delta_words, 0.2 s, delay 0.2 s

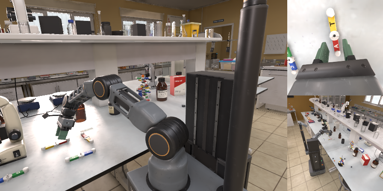R -469 423 805, -33 91 -27, -64 0 77, 41. Base. Camera 1369, -1 26 97, 100 5 0

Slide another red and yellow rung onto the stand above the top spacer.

R down 24 tipaway 0 B500500500
